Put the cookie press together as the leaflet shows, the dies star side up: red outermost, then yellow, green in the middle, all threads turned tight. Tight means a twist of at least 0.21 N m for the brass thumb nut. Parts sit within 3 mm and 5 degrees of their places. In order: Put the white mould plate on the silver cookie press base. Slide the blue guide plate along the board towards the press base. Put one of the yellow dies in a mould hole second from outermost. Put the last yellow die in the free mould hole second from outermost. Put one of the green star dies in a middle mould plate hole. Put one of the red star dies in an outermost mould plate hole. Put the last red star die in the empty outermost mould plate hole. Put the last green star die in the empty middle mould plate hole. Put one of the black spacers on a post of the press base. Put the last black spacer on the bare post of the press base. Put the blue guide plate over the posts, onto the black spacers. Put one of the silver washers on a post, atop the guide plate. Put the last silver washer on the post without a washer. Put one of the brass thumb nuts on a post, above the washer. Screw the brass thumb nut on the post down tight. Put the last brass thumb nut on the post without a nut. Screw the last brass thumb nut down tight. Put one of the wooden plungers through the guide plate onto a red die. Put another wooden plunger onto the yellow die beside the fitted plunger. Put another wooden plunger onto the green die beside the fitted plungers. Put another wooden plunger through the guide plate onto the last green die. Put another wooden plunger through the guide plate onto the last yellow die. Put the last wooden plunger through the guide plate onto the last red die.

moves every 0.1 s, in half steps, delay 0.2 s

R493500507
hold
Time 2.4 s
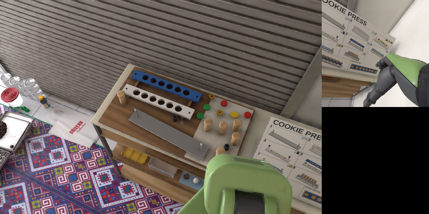C558 R629751296499600501572500569096t515488623i521606624m504606625r487607622e631636263

hold
R493500507500500500500
hold
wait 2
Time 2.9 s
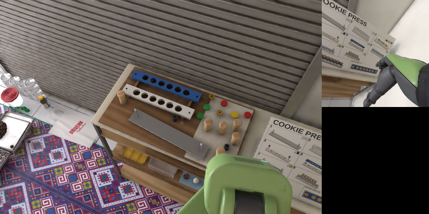C558 R628750296499600502573500569096t515488623i521606624m504606625r487607622e631636262

hold
hold
hold
hold
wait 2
R493502507500500500500
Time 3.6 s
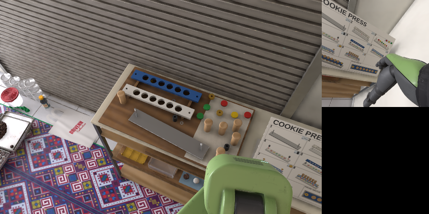C558 R628750296499600502573500569096t515488623i521606624m504606625r487607622e631636261

hold
hold
hold
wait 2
B499500504
B496500511
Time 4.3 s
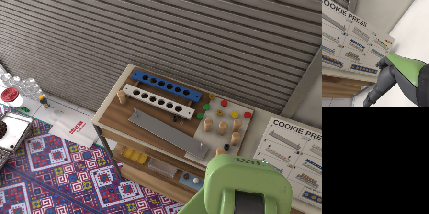C558 R628750296499600502572500569096t515488623i521606624m504606625r487607622e631636260

B494500518
B492500525
R494502511 B489500532
B486500539
B485499545
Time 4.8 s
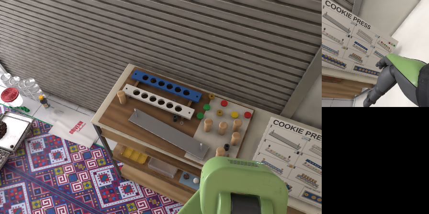C558 R625750300499600502569500572096t515488623i521606624m504606625r487607622e630636264

B483499550
B481499555
B479499560
R492504508 B478499565
B476498570
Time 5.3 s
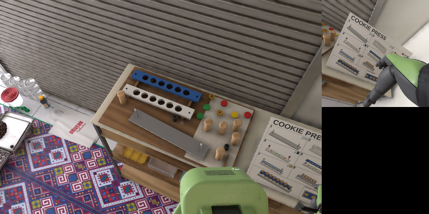C558 R612750313498600502555500584096t515488623i521606624m504606625r487607622e623635279

B475498573
B474498576
B473498577
B472498580
B472498581
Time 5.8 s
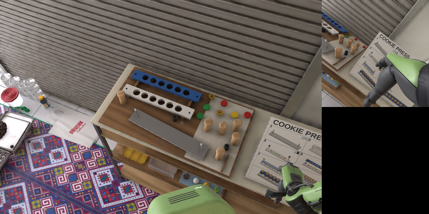C558 R588750328498600501531500595096t515488623i521606624m504606625r487607622e608635298

B472498582
B472498583
B472497582
B472497581
B472498578
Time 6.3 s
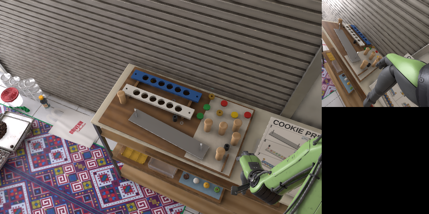C558 R557750336498600500499500600096t515488623i521606624m504606625r487607622e584635314

B474498574
B475498574
B475498572
B477498566
B479498562
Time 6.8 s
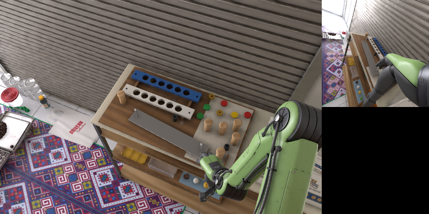C558 R526750334498600500469500595096t515488623i521606624m504606625r487607622e559635322

B480498557
B482499552
B484499546
B486499542
R491504499 B488499536
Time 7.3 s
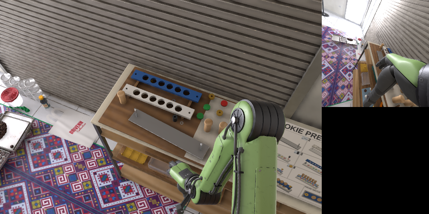C558 R504750326498600499448500585096t515488623i521606624m504606625r487607622e538635322

B490499529
R504504505 B493499522
B496499515
R518506514 B498499508
B501499505
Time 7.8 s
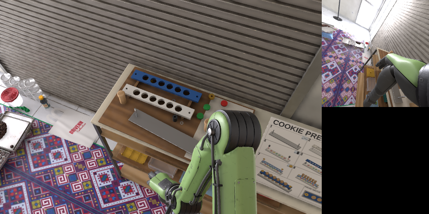C558 R490750318499600500438500578096t515488623i521606624m504606625r487607622e535637321

B508499509
B516500518
B525500529
R493506506 B534501537
B542501545
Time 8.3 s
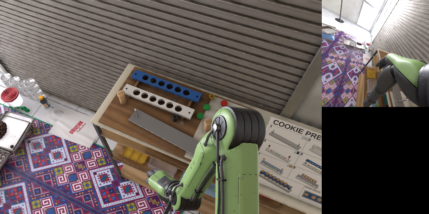C558 R487750321498600499435499576096t515488623i521606624m504606625r487607622e533638324

B549502552
B555503559
B559504563
B563504567
R486506497 B566505568
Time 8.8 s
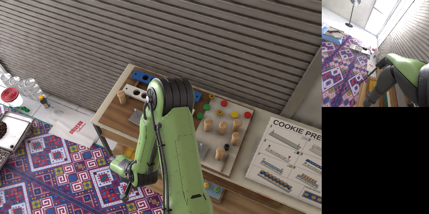C558 R452750336498600498424500565096t515488623i521606624m504606625r487607622e491637342

B569505570
B570506569
B570506566
R495500491 B569506566
B565505560
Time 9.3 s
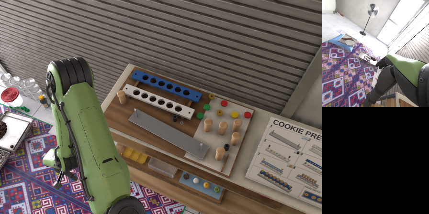C558 R395750342499600498410500544096t515488623i521606624m504606625r487607622e432637359

B560505556
B556504552
B550504545
R508506501 B545503541
B536503532
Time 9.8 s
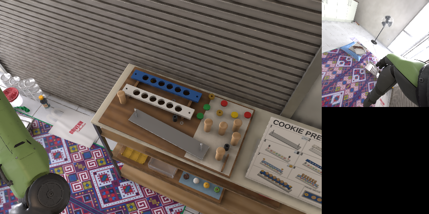C558 R339750334500600498402500522096t515488623i521606624m504606625r487607622e372637361

R518498491 B528502523
B519502515
R503506499 B511502508
B504502502
B501502495
